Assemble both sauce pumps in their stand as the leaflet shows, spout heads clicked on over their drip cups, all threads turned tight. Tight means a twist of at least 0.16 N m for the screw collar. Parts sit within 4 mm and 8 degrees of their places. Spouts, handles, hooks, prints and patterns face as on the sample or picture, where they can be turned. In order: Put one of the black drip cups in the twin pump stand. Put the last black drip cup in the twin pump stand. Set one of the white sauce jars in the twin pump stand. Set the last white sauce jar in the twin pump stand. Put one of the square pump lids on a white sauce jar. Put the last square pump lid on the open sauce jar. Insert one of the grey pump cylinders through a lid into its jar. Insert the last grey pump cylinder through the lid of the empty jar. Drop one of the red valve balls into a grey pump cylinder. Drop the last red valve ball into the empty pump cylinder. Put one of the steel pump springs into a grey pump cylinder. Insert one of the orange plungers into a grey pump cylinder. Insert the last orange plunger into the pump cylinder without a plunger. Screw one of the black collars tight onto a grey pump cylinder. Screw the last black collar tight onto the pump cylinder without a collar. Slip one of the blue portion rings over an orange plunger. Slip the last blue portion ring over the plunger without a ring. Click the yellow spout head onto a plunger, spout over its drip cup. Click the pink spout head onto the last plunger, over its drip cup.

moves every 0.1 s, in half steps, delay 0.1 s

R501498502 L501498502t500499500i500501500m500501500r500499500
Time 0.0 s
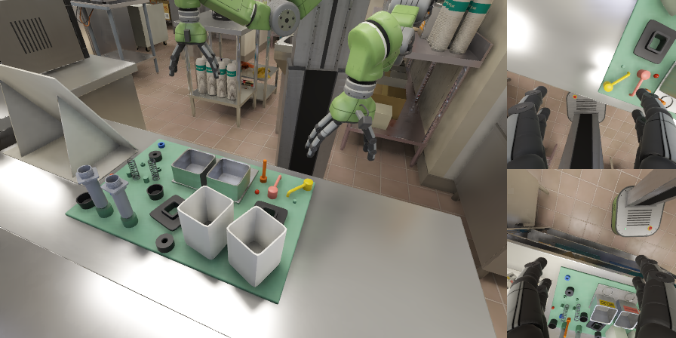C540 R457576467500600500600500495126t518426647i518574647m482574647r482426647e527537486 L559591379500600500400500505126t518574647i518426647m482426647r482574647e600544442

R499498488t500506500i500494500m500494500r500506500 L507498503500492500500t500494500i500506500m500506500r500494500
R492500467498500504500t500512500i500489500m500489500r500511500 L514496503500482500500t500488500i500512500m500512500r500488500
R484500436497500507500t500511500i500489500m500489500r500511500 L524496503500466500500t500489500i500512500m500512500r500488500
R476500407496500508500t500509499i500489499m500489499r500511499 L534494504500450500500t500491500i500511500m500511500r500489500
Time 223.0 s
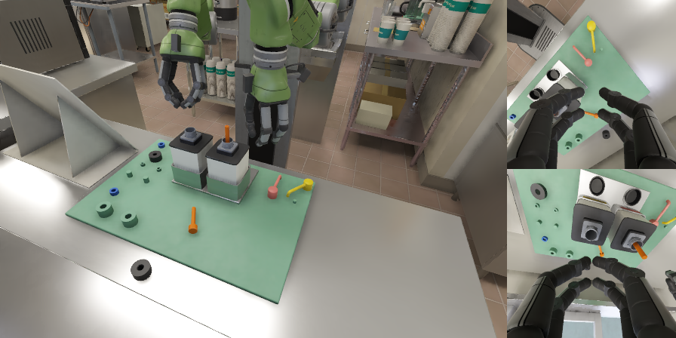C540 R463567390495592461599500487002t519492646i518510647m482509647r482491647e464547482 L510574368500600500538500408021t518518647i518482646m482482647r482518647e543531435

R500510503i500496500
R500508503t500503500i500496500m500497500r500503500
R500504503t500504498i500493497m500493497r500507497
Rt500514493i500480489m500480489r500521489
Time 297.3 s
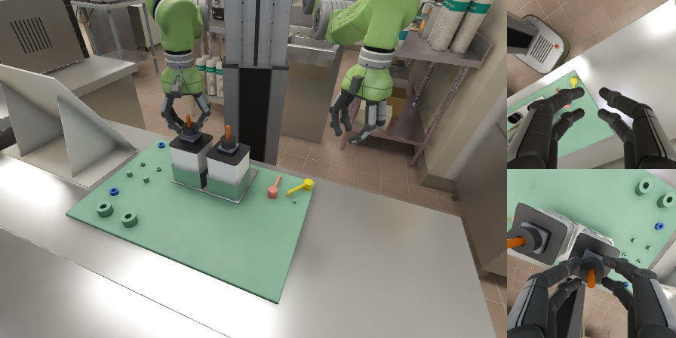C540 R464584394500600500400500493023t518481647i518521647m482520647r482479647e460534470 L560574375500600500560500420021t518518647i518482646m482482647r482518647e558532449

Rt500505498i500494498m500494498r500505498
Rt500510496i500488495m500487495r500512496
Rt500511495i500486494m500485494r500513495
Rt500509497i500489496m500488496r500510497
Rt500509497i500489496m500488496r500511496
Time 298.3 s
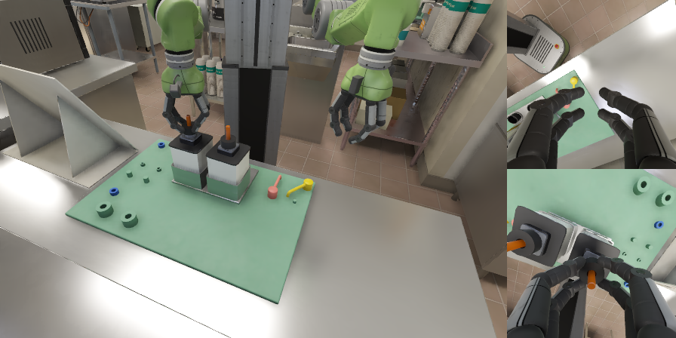C540 R464584394500600500400500505015t519485646i518516645m482516645r482484645e460535470 L560574375500600500560500420021t518518647i518482646m482482647r482518647e558532449

R498500501500600500500
R498500501500610500500t499514494
R499500503500612500500
R499500503500612500500
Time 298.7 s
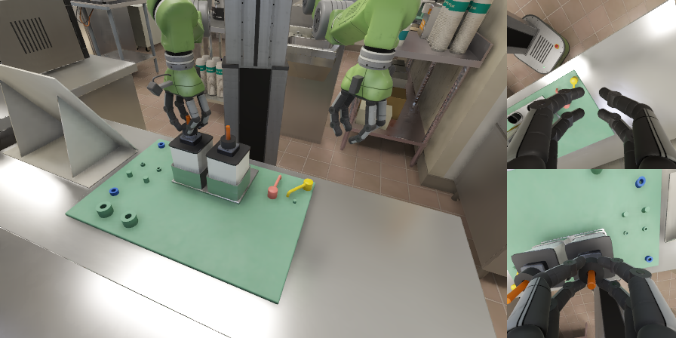C540 R464585394500600500429500570015t519485646i518516646m482515645r482484645e460540469 L560574375500600500560500420021t518518647i518482646m482482647r482518647e558532449

R499500503500612500500
R499500503500610500500
R499498503500610500500
R499500503500612500500
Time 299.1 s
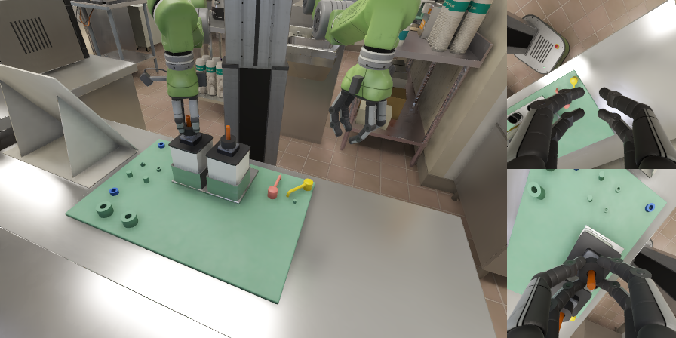C540 R464585394500600500503500600015t519485646i518516645m482515645r482484645e460544468 L560575374500600500560500420021t518518647i518482646m482482647r482518647e558532449

R498500501500612500500e500504493
R498500501502610499500e500496496
R499500503502612499500e500496496
R499500503501612502500e501500497
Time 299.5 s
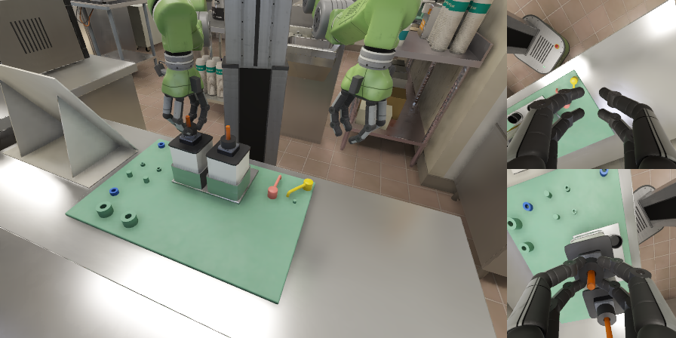C540 R464585394500600500575500567015t519485646i518516646m482515645r482484645e460545468 L560575375500600500560500420021t518518647i518482646m482482647r482518647e558532449

R499500503501612502500e501500497
R499500503500612500500e501502497
R499500503500612500500e499502498
R499500503500612500500e499500498
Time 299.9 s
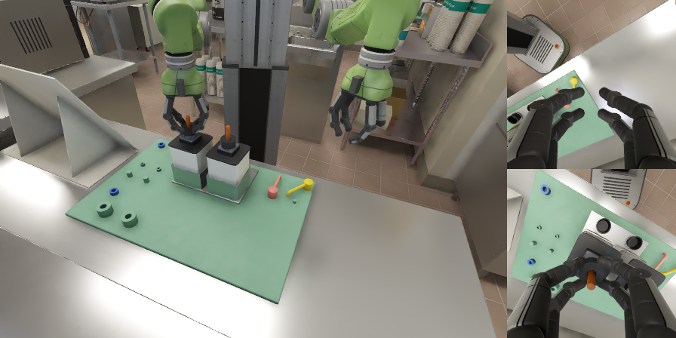C540 R464585394500600500600500491015t519485646i518516646m482515645r482484645e460545468 L560575374500600500560500420021t518518647i518482646m482482647r482518647e558532449

R498500501500612500500e499500498
R498500501500610500500m501481492r501520491e499502498
R499500503500612500500e499502498
R499500503500612500500e500500500
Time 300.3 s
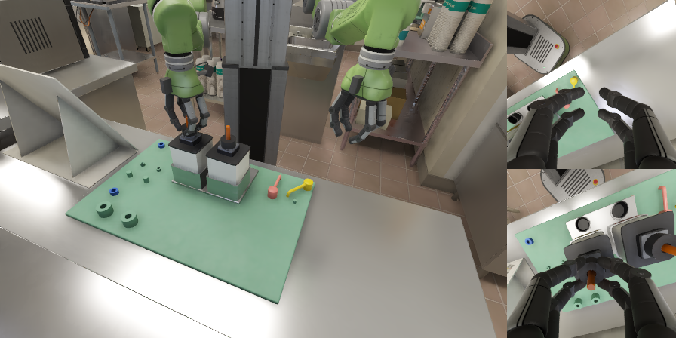C540 R464585394500600500561500421015t519485646i518516646m482515645r482484645e460545467 L560575375500600500560500420021t518518647i518482646m482482647r482518647e558532449

R498500501500612500500e500500500
R498500501500612500500
R497500502498612501500
R497498502498610501500e500514496
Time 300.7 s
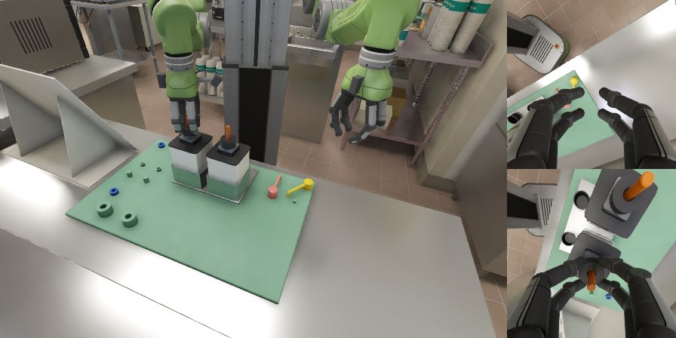C540 R464585394500600501494501400015t519485646i518516646m482515645r482484645e460546467 L560575375500600500560500420021t518518647i518482646m482482647r482518647e558532449

R498500501500608500500
R498500501500590500500
R498500501500568500500
R499500503500536500500
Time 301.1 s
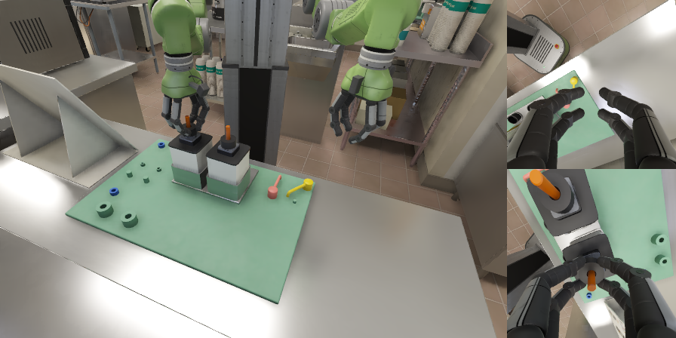C540 R463585394500600500423500436015t519485646i518516646m482515646r482484645e460549466 L560575375500600500560500420021t518518647i518482646m482482647r482518647e558532449

R499498503500512500500
hold
hold
Rt499510496i501486495m501486495r501514494
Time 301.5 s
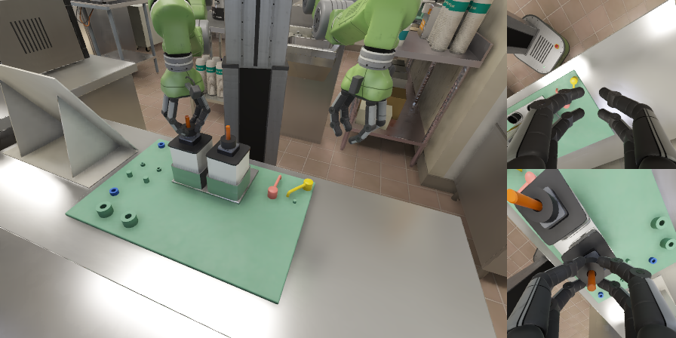C540 R463585394500600500417500445015t519485646i518516646m482516646r482484645e460549466 L560574374500600500560500420021t518518647i518482646m482482647r482518647e558532449

Rt500503499i500496499m500496499r500504499
R499500503498498501500t500499500i500501500m500501500r500499500
Rt500499500i500501500r500499500
R499500503500496500500t500499500i500502500m500501500r500499500
R499500503502492499500t500498500i500502500m500502500r500498500
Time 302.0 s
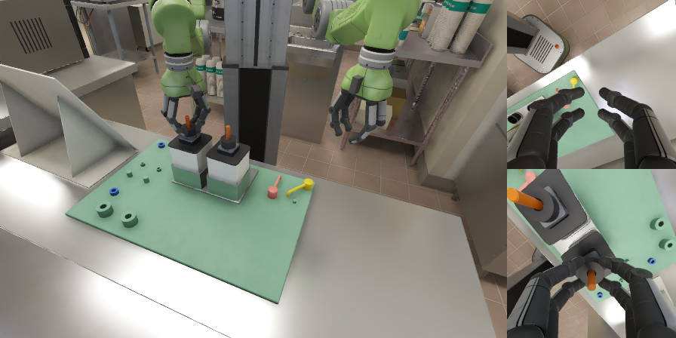C540 R463585394500600500418500443019t519483646i518518646m482518646r482482646e460550466 L560575375500600500560500420021t518518647i518482646m482482647r482518647e558532449

R499500503500478500500t500493500i500506500m500506500r500494500
R499500503500458500500t499492500i500507500m500508500r500492500
R498498501500430500500t499493500
R500498500500406500500t500497500i500503500r500497500
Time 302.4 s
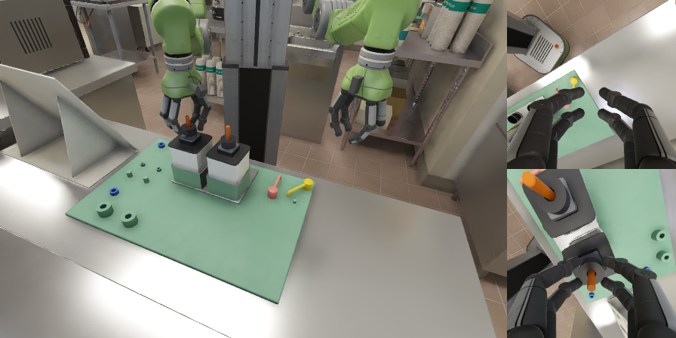C540 R463585394500600500433500426032t519476646i518524646m482523646r482476646e460549466 L560575374500600500560500420021t518518647i518482646m482482647r482518647e558532449

R501498502500396500500t500500501m500501500r500500501
R500498504500394500500
R499498503499394498500t500501500
R501498502499394498500
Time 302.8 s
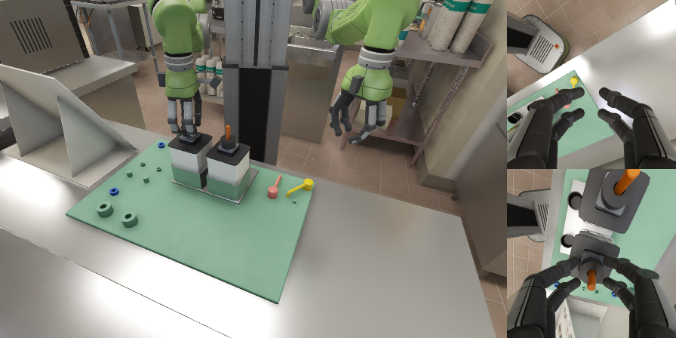C540 R463585394500600500512500401034t518475647i518525646m482525646r482475647e460545468 L560575375500600500560500420021t518518647i518482646m482482647r482518647e558532449

R501498502500394500500
R498498501500394500500
R498500501500394500500
R501498502500394500500
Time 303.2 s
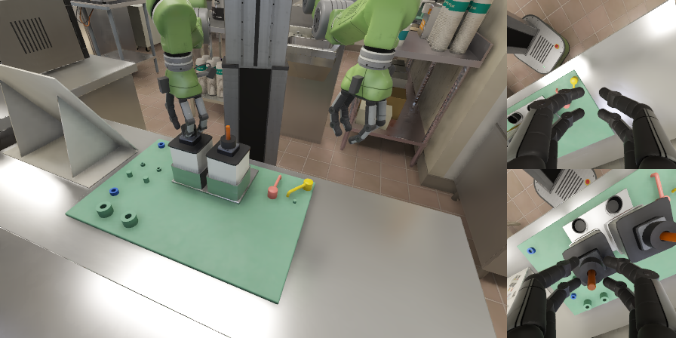C540 R463585394500600500579500438034t518475646i518525646m482525646r482475647e459542468 L560575375500600500560500420021t518518647i518482646m482482647r482518647e558532449

R502498503500394500500
R499498503500394500500
R499500503500394500500
R498498501500394500500
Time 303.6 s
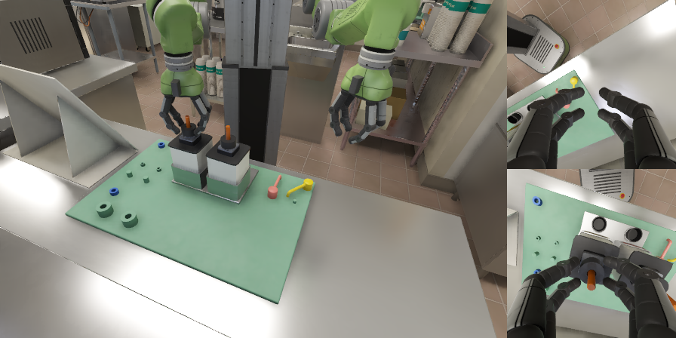C540 R463585394500600500599500511034t518475646i518525646m482525646r482475647e460538469 L560574375500600500560500420021t518518647i518482646m482482647r482518647e558532449

R501498502499394498500
R499498503499394498500
R499498503498394501500e501492502
R499498503498394501500e500498500
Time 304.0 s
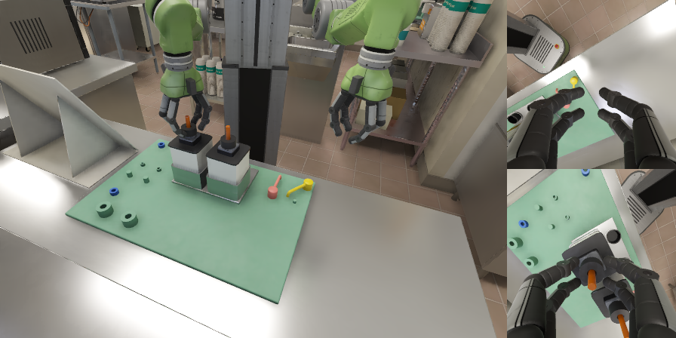C540 R463585394500600500563500578034t518475646i518525646m482525646r482475647e459535470 L560575374500600500560500420021t518518647i518482646m482482647r482518647e558532449

R501498502500394500500e501502497
R501500502500394500500
R499500503500392500500e501504497 Le499498498
R499498503500394500500
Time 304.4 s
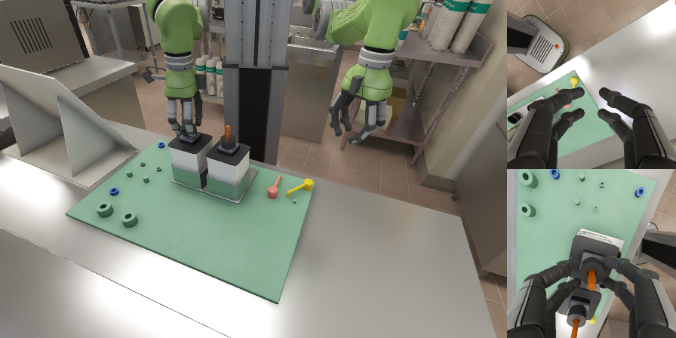C540 R463585394500600500489500599034t518475646i518525646m482525646r482475647e459535470 L560574374500600500560500420021t518518647i518482646m482482647r482518647e558532449

R499498503500394500500
R499498503500394500500
R499498503500394500500
R501498502499394498500
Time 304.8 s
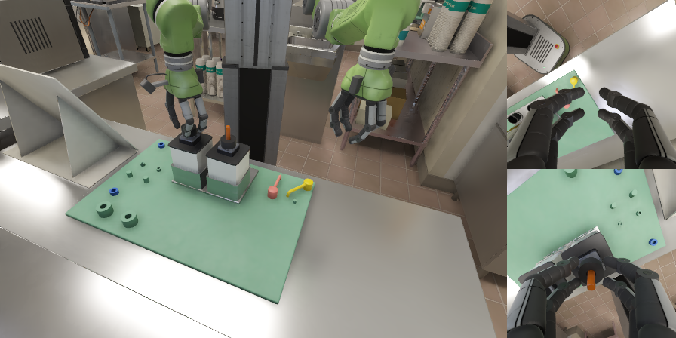C540 R463585394500600500423500563034t518475646i518525646m482525646r482475647e459532470 L560574375500600500560500420021t518518647i518482646m482482647r482518647e558532449

R501500502499394498500
R499498503500394500500
R499498503500392500500
R499498503500396500500
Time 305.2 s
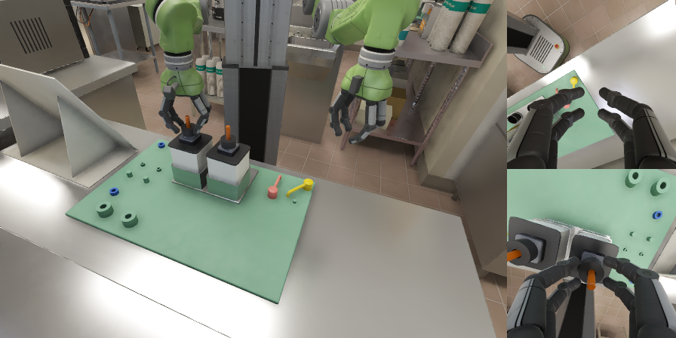C540 R463585394500600500400500490034t518475646i518525646m482525646r482475647e459529471 L560575375500600500560500420021t518518647i518482646m482482647r482518647e558532449

R499500503500414500500
R501500502500436500500
R501500502500464500500
R498498501
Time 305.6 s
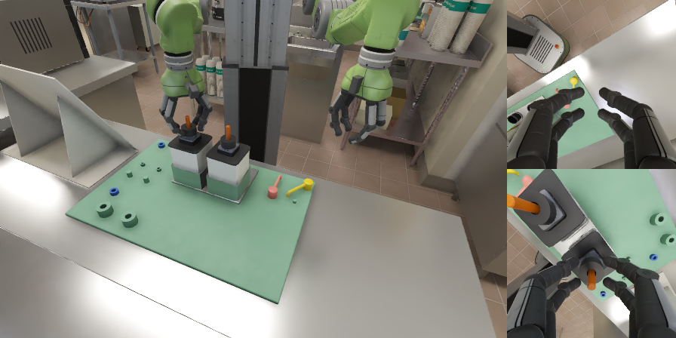C540 R463585394500600500417500445034t518475646i518525646m482525646r482475647e459530470 L560574375500600500560500420021t518518647i518482646m482482647r482518647e558532449

hold
hold
Rt500502500i500498500m500498500r500503500e501508497
R501498502500502500500t500508500i500493500m500493500r500505500
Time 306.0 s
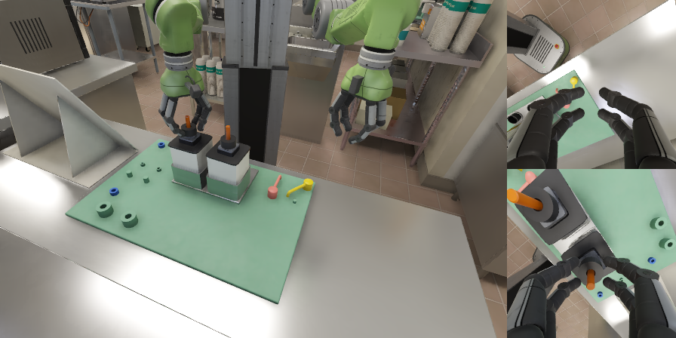C540 R463585394500600500417500444034t518475646i518525646m482525646r482475647e459530470 L560574374500600500560500420021t518518647i518482646m482482647r482518647e558532449

Rt500510500i500489500m500490500r500505500
R501498502500502500500t500505500i500494500m500494500r500505500
R499500503500504500500t500504500i500496500m500496500r500505500
R499500503500506500500t500501500i500500501m500500501r500503500
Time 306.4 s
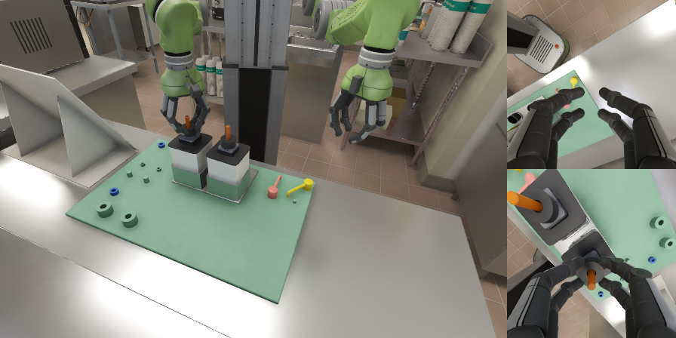C540 R463585394500600500416500446019t518483647i518518646m482518646r482481647e459531470 L560574374500600500560500420021t518518647i518482646m482482647r482518647e558532449

R499500503500516500500t500506498i500493498m500493498r500507497
R499502503500526500500t500511495i500485494m500485494r500514494
R499502503500520500500t500514494i500480491m500479491r500518492
Rt500509497i500487495m500487495r500511496
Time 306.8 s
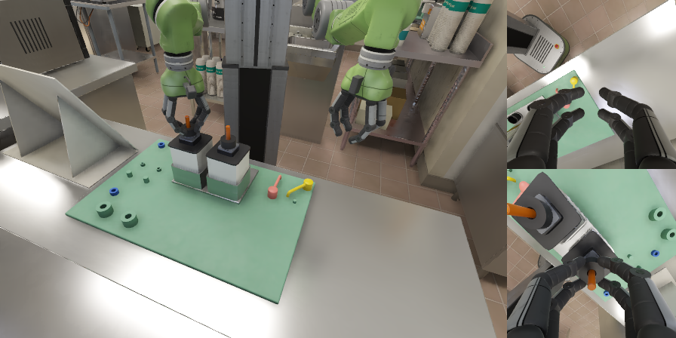C540 R463585394500600500409500458015t519485646i518516646m482515646r482484646e459531470 L560575375500600500560500420021t518518647i518482646m482482647r482518647e558532449

Rm500489496
hold
R499500503500504500500t500508497i500489496m500490497r500509497
R499500503500524500500t500506497i500491496m500492497r500508497e499516498 Le499498498
R499500503498550501500i500491497r500507498
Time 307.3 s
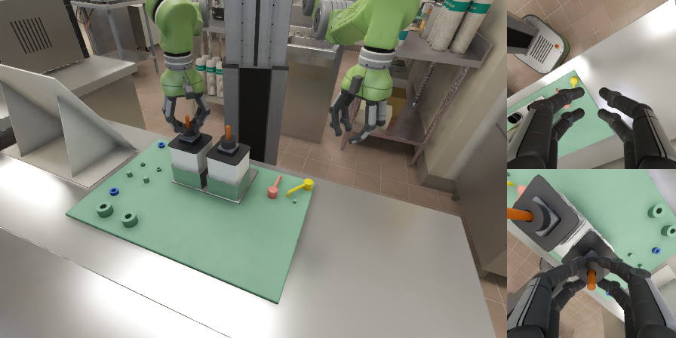C540 R463585394500600500407500464015t519485646i518516646m482516646r482484646e459532470 L560574374500600500560500420021t518518647i518482646m482482647r482518647e558532449

R499500503498578501500
R499500503500598500500t499507498i500490497m500491497r500508497
R501500502500608500500
R501500502500610500500m500492497
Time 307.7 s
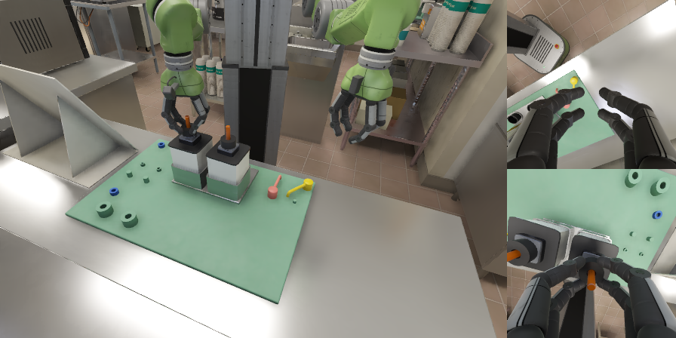C540 R463585394500600500405500530015t519485646i518516646m482516646r482484646e460537470 L560574375500600500560500420021t518518647i518482646m482482647r482518647e558532449

R499500503500610500500i500491497
R499500503500610500500t500506498r500507498
R499500503500610500500
R499500503500610500500m500492497
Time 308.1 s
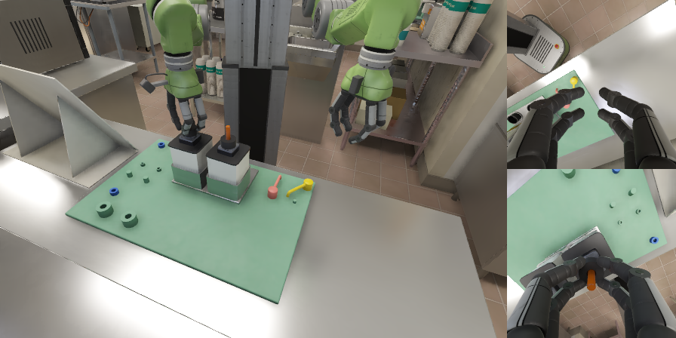C540 R463585394500600500456500590015t519484646i518516646m482516646r482483646e459541469 L560575374500600500560500420021t518518647i518482646m482482647r482518647e558532449

R498500501500610500500
R499502503500610500500
R499502503500610500500e500508493
R501500502501610502500
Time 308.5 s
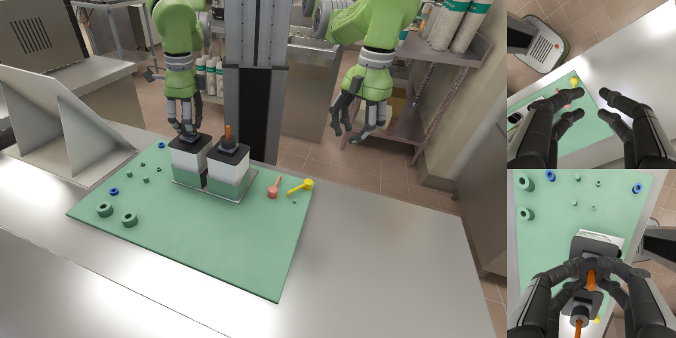C540 R463585394500600500534500594015t519484646i518516646m482516646r482483646e460545468 L560575375500600500560500420021t518518647i518482646m482482647r482518647e558532449

R498500501500610500500e500500496
R498502501500610500500
R499500503500612500500e499500498
R499500503500610500500e500498500
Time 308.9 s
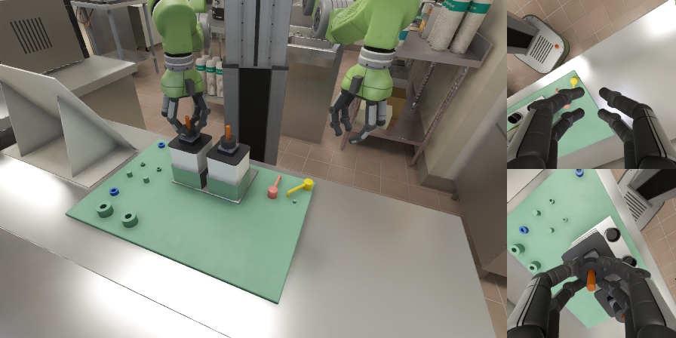C540 R463585394500600500592500540015t519485646i518516646m482516646r482484646e460546468 L560575375500600500560500420021t518518647i518482646m482482647r482518647e558531449

R498502501500610500500e499498498
R498502501500610500500e501502497
R499500503500612500500e499500498
R499500503500612500500e500500500
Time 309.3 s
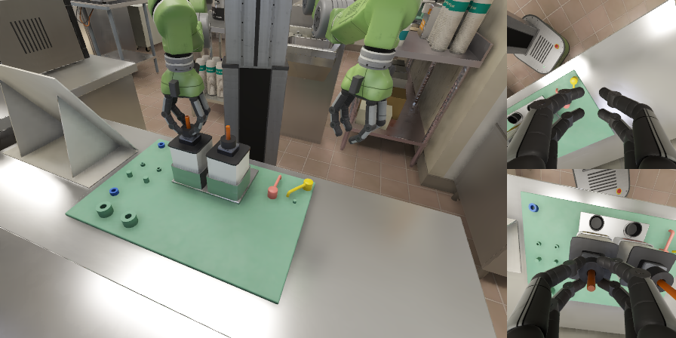C540 R463585394499600500592501460015t519485646i518516646m482516646r482484646e460545467 L560574375500600500560500420021t518518647i518482646m482482647r482518647e558531449

R498500501499610498500e500502500
R498500501499610498500e500502500
R499500503500610500500e500500500
R499500503500610500500
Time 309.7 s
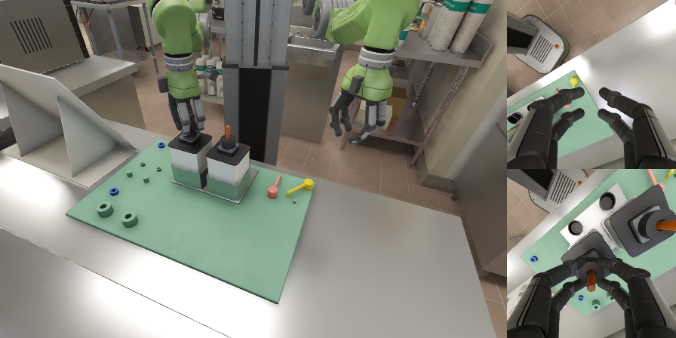C540 R463586394500600500535500406015t519485646i518516646m482516646r482484646e460545468 L560574375500600500560500420021t518518647i518482646m482482647r482518647e558531449

R499502503500610500500
R499502503500610500500
R499500503500610500500
R499500503500608500500
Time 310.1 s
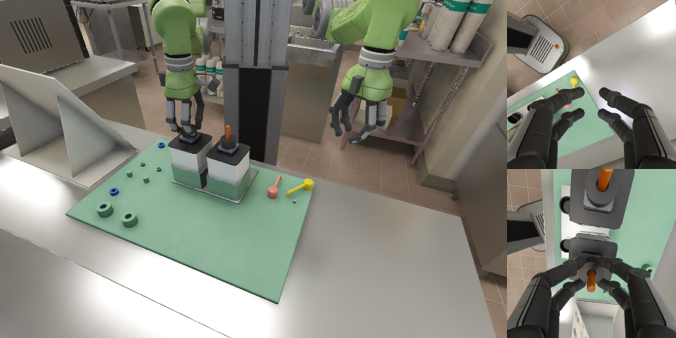C540 R463586394500600500456500410015t519485646i518516646m482516646r482484646e460549466 L560575374500600500560500420021t518518647i518482646m482482647r482518647e558531449

R499500503500590500500
R499500503500566500500
R499500503500536500500
hold
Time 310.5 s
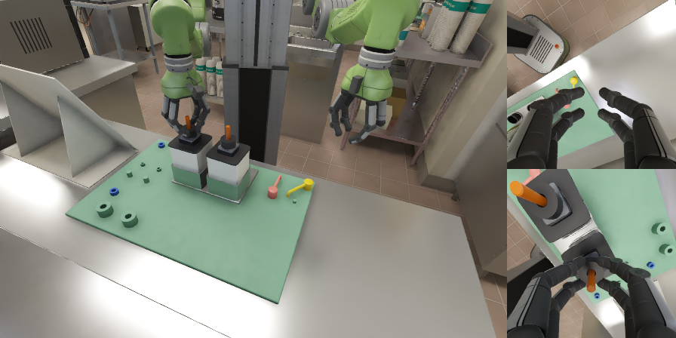C540 R463586394500600500418500443015t519485646i518516646m482516646r482484646e460551466 L560575374500600500560500420021t518518647i518482646m482482647r482518647e558531449

Rt499504499i501495498m501496499r501503499
Rm501496499r501503499
Rt500503499i500496498m500497499r500502499
Rt500501500i500498500m500499500r500501500
Rt501500500i500500501m500500499r500500499
R499500503500498500500t500499500i500501500m500501500r500499500
Rt500498500i500502500m500502500r500498500
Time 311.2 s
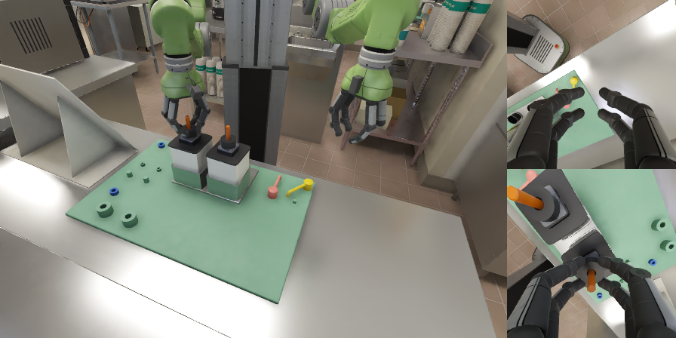C540 R463586394500600500418500443017t519484647i518517647m482517646r482483646e460551466 L560574375500600500560500420021t518518647i518482646m482482647r482518647e558531449

R499500503500498500500t500497499i500502499m500502500r500497500
R499500503500494500500t500493500i500506500m500506500r500494500
R498500501500478500500t499491500i500508500m500509500r500494500
R498498501498458501500t499494501i500508501m500507501
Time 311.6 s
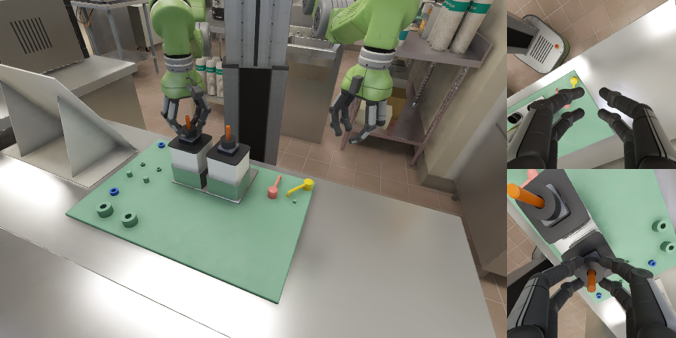C540 R463586394500600500421501439026t519479646i518521646m482521646r482478646e460551466 L560575374500600500560500420021t518518647i518482646m482482647r482518647e558531449

R501498502498432501500t500498500i500504500m500503500
R501498502500410500500i500501500
R499498503500400500500r500499501
R499498503500396500500
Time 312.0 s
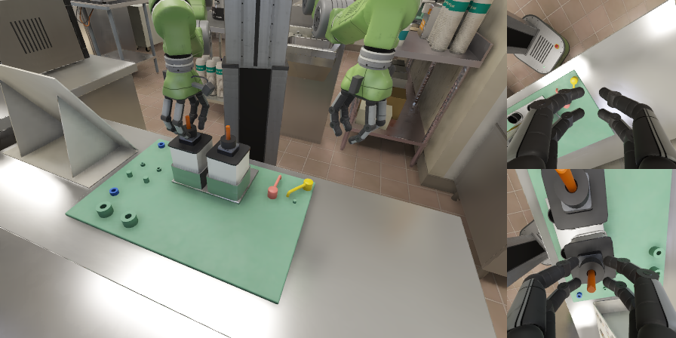C540 R463586394500600500464500407035t519475646i518526646m482525646r482475646e460549467 L560574375500600500560500420021t518518647i518482646m482482647r482518647e558531449

R501500502500396500500
R501498502500396500500m500500501
R499498503500396500500
R499498503500396500500
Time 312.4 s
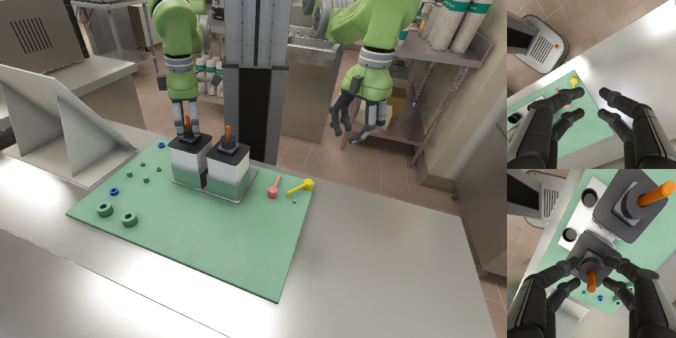C540 R463586394500600500538500408035t519475646i518526646m482525646r482474647e460545468 L560575374500600500560500420021t518518647i518482646m482482647r482518647e558531449

R499500503500398500500
R501500502500398500500
R501498502500398500500
R499498503500396500500
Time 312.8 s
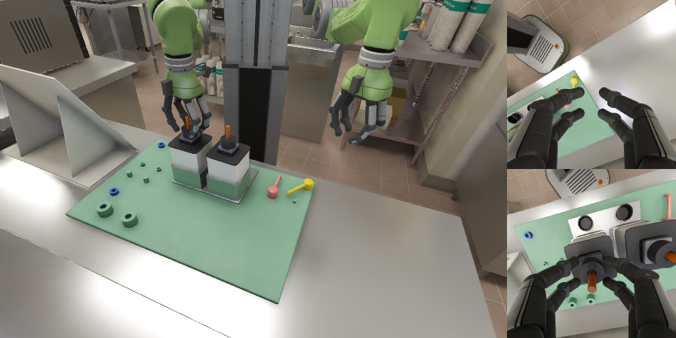C540 R463586394500600500591500459035t519475646i518526646m482525647r482474647e460542469 L560574375500600500560500420021t518518647i518482646m482482647r482518647e558531449

R499498503500396500500
R499500503500398500500
R501500502500398500500
R499498503500398500500
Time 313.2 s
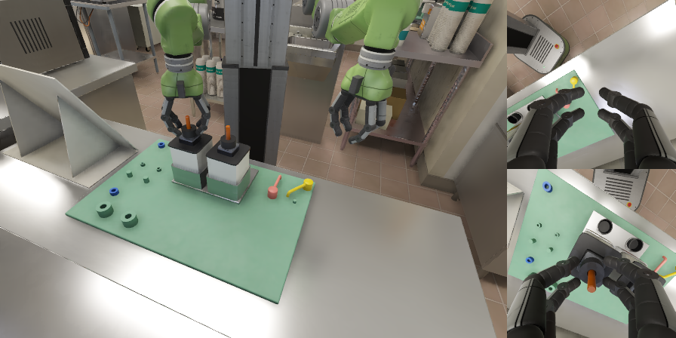C540 R463586394500600500594500533035t519475646i518526646m482525647r482474647e460538469 L560574375500600500560500420021t518518647i518482646m482482647r482518647e558531449

R499498503500396500500
R499498503500396500500e500494500
R501500502500398500500
R500498500500400500500e501502497
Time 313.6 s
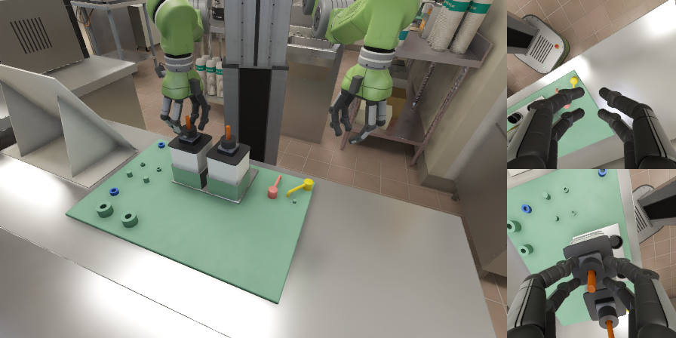C540 R463586394500600500545500589035t519475646i518526646m482525647r482474647e459536470 L560575375500600500560500420021t518518647i518482646m482482647r482518647e558531449

R498498501500416500500
R499498503500438500500
R499498503499466498500
hold
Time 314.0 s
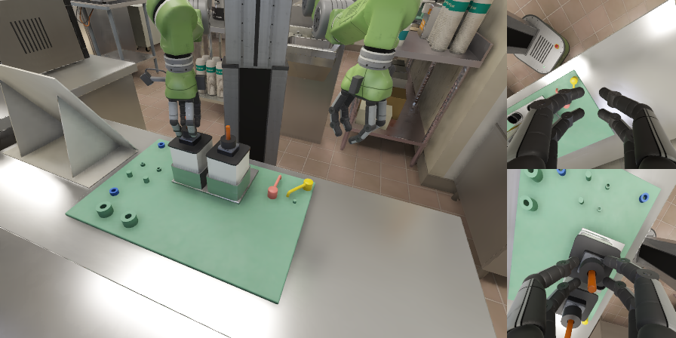C540 R463586394500600500492500600035t519475646i518526646m482525647r482474647e459536470 L560574374500600500560500420021t518518647i518482646m482482647r482518647e558531449

hold
hold
Rt500505500i500495500m500494499r500506499
R501500502500502500500t500510500i500489500r500511499
Rm500494500r500506500
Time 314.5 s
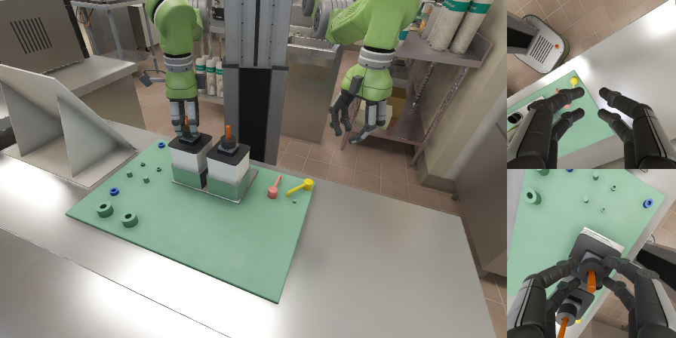C540 R463586394500600500490500600030t519477646i518524646m482523647r482477647e459536470 L560575375500600500560500420021t518518647i518482646m482482647r482518647e558531449

R501498502500502500500t500505500i500495500m500496500r500505500
R499498503500504500500t499500500i500499500m500499500r500501500
R499500503500506500500t500504499i500494498m500495498r500507498
R499500503500520500500t500507497i500489496m500490496r500511496
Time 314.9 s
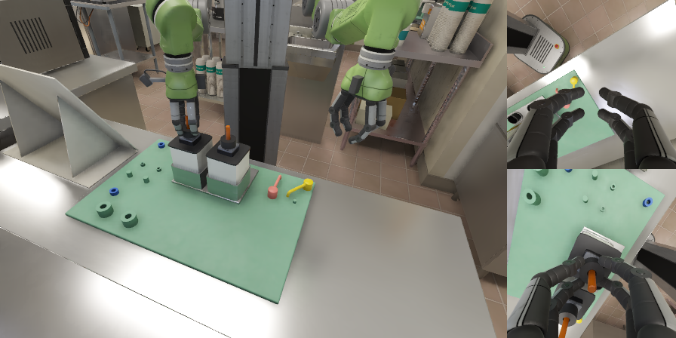C540 R463586394500600500493500600020t519482647i518518647m482520647r482481647e459536470 L560574374500600500560500420021t518518647i518482646m482482647r482518647e558531449

R501500502500540500500t500505498i500493497m500494498r500508497
R501500502500568500500
R499500503500590500500r500506498
R499500503500598500500t500504499i500493498m500493498r500507498
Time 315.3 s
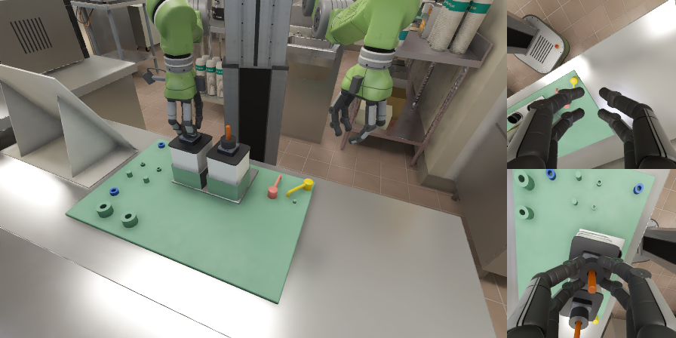C540 R463586394500600500530500595016t519484646i518517646m482519646r482482646e459539469 L560574375500600500560500420021t518518647i518482646m482482647r482518647e558531449

R499500503501600502500t500505498i500492497r500508497
R501500502501602502500i500491497m500491497r500509497
R501500502500602500500
R499500503500602500500
